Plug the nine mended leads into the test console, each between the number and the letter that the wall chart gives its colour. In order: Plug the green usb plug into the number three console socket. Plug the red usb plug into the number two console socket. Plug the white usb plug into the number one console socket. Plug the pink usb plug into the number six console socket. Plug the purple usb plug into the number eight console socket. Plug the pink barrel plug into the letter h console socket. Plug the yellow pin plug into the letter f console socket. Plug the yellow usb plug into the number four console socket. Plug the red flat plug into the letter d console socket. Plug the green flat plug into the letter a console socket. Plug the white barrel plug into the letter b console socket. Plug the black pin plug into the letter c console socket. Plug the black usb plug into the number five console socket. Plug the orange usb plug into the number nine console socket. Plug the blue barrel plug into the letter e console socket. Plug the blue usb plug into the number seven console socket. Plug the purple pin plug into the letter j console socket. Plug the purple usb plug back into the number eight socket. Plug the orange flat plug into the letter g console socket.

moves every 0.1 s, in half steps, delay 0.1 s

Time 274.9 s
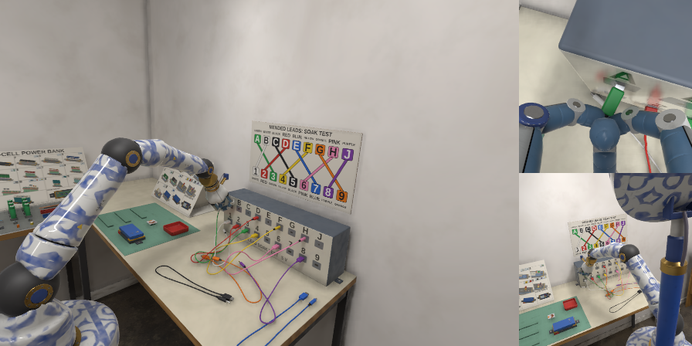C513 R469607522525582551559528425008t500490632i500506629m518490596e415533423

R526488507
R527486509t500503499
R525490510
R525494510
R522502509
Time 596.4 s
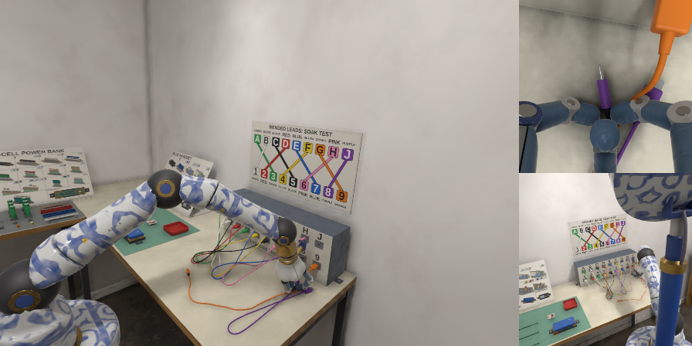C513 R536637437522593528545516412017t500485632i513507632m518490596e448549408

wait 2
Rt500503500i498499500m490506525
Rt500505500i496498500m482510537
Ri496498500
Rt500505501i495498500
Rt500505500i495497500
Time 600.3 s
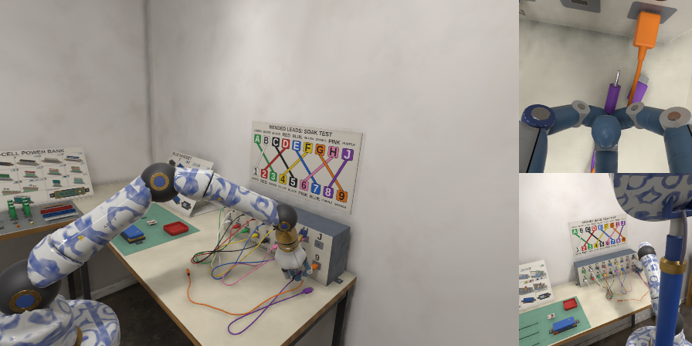C513 R536627436522593528545516412009t500494633i506508633m519490598e445544406

R506446500506496498500
R507434497507494497500
R510424492511492494500
R513424489514490493500e495482474
R523444498519490493500
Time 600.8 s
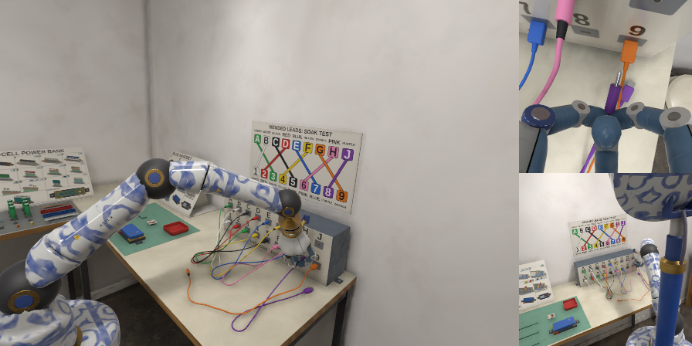C513 R538610436524590535550520416009t500494633i505508633m519490598e443540401

R531476510519490493500
R532506516511494496500
R523522517506498498500
R514524514
R510518509
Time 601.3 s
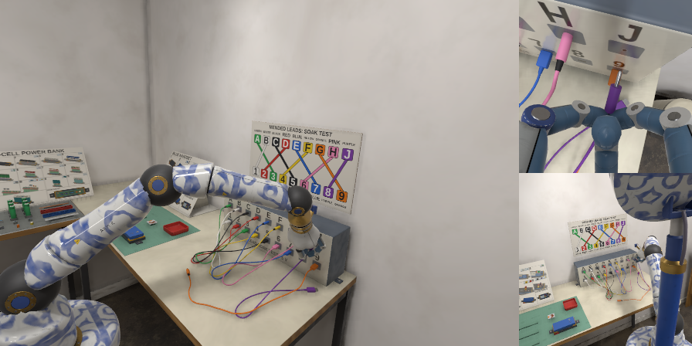C513 R545608439525585546556526421009t500494633i505508633m519490598e449545399

R507510506
R503504503
R501502502
hold
R500500500
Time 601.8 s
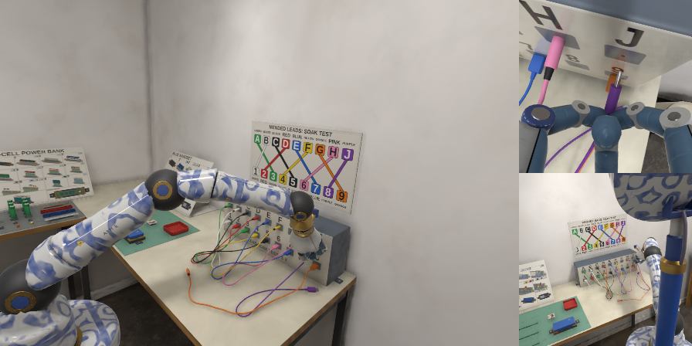C513 R546610440525585546556526421009t500494633i505508633m519490598e450547399

hold
R500500500
R504506505
R506510511
R506508511
R505500507
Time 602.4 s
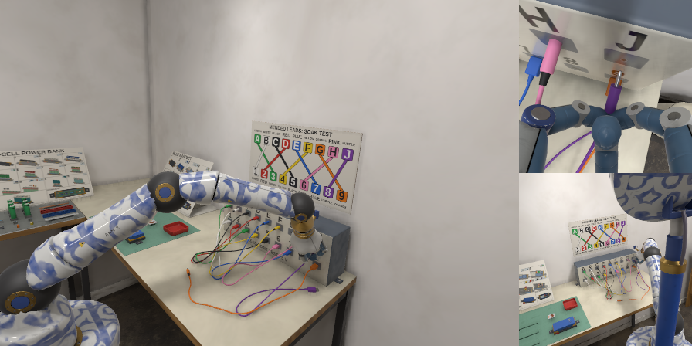C513 R547611442525585546556526421009t500494633i505508633m519490598e451549400

R506498504
R506498504
R504496505
R503494503
R503492503
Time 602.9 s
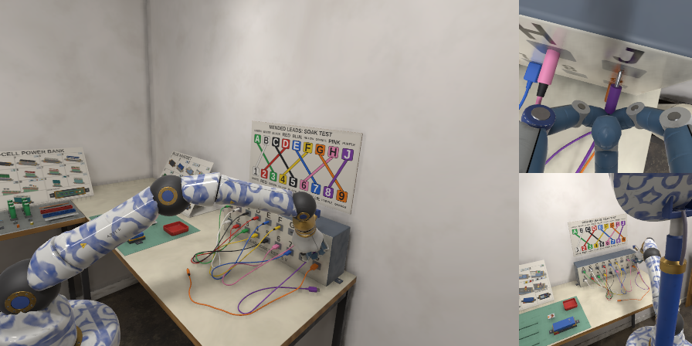C513 R548611443525585546556526421009t500494633i505508633m519490598e452550400

R503490501502500499500
R500488500
R500486500504500499500
R503484501506500498500
R503482501505500496500
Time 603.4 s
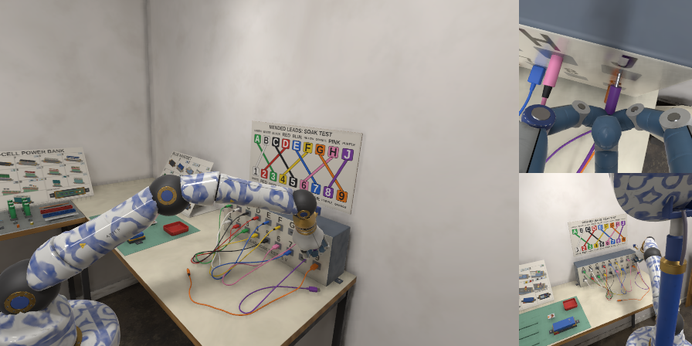C513 R548608443526584548556528422009t500494634i504509632m519490598e452549399

R503480503505500496500
R501482504m499500497
R503488503504500499500
hold
hold
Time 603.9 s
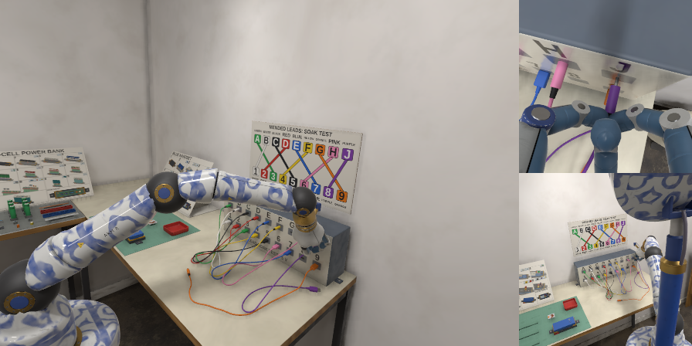C513 R548605443527582550556529423008t500494634i504509632m518490595e451548398

hold
R508496510t500505496
R512496515
R512496515
R512498515
